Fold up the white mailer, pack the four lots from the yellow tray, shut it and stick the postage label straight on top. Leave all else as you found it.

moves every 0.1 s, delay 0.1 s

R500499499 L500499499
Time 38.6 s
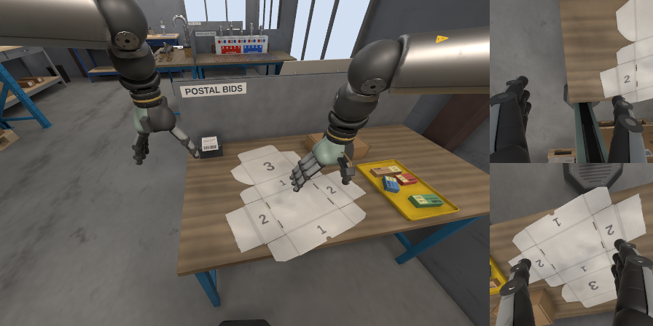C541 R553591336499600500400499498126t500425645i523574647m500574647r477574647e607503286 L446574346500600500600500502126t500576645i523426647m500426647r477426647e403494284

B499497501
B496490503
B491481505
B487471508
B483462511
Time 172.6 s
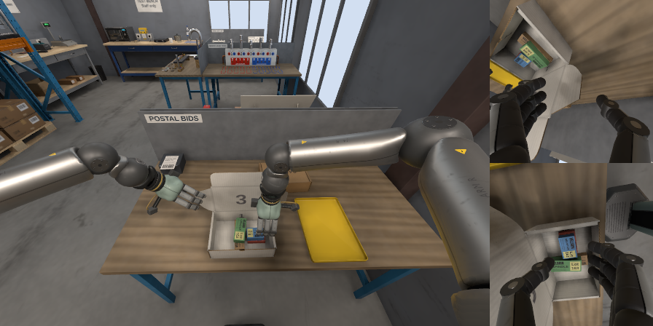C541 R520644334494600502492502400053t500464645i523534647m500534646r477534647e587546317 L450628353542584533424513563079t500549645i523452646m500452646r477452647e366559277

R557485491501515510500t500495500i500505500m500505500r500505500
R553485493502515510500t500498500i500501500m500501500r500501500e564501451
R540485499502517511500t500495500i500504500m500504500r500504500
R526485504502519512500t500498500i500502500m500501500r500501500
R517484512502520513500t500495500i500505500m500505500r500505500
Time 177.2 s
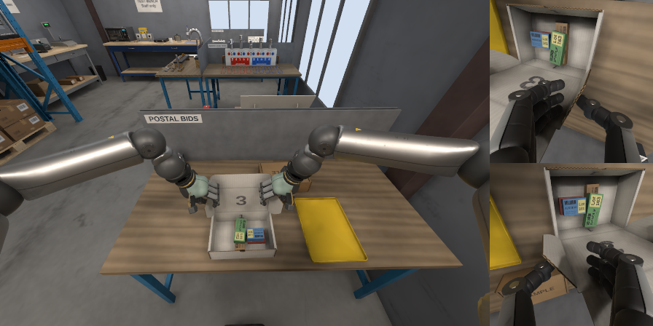C541 R525632351472594519404472496043t500470643i523531646m500530645r477532646e610550304 L466631348531593519406533491016t500516640i523482644m500481644r477481644e381561297

R493498495497509516500t500511498i500493500m500493500r500492500 L506498496500494478500t500506503i500496502m500496502r500496502
R494498496498507521500t500511498i500494500m500494500r500494500 L504498497501495479500t500509503i500493502m500494502r500494502
R495497496498506522500t500510497i500494499m500494499r500494499e526517475 L503497497501496483500t500508503i500495502r500496502
R498497497499505520500t500505499i500497500m500497500r500497500 L502498498502499491500t500509503i500495501m500495501r500495501e491505487
R499497498500503515500t500491503i500505502m500505502r500504502 L499498499503502498500i500498500m500498500
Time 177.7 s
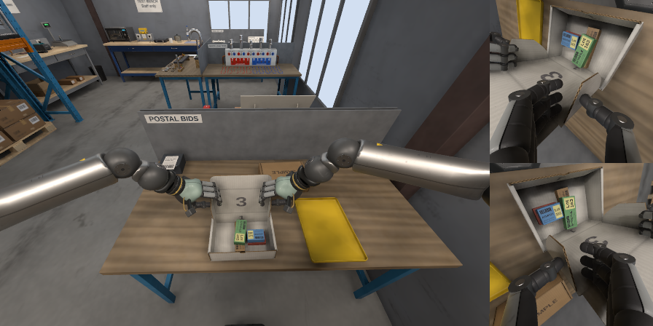C541 R522631349448583518417445514023t500480642i523521645m500521645r477522645e621557295 L469629347558578523424562481028t500523644i523477646m500477646r477478646e370569283

R501497500502499506500t500488504i500506502r500506502 L496497501505505504500t500508501i500496500m500496500r500495500
R502499500505496498500i500505501m500505501r500504501 L492498501506506507500t500504500i500499500m500499500r500499500
R505498500507494494500t500488502i500505500m500505500r500505500 L489495503507506504500t500507500i500496500m500495500r500496500
R508497501507493493500t500493501i500502500m500502500r500502500 L487493504506506499500t500503500i500498500m500498500r500499500
R512493504506494498500t500491500i500504500m500505500r500505500 L486489506505505494500t500505499i500495500m500495500r500495500
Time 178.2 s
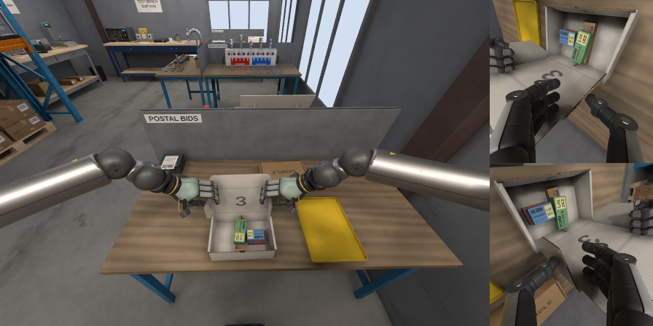C541 R523630349440577521422438508038t500470646i523526647m500525646r477525647e625559290 L466628348557578525421560493041t500533646i523474647m500474647r477473647e368567281

R514490507505495504500t500495500i500502500m500503500r500503500 L486487507503502491500t500503499i500497500m500497500r500497500
R514489507503497509500t500495499i500505500m500505500r500505500 L489489504497497489500t500500499i500497500m500497500r500496500
R511489505500500510500t500501499i500503500m500502500r500502500 L493491501491492487500t500498500i500499500m500499500r500499500
R509491503494504511500t500504499 L494492499487489486500t500497500i500501500m500501500r500502500
R506492501490508511500t500502500i500499500 L493493499486488485500t500493499i500504499m500504499r500505499
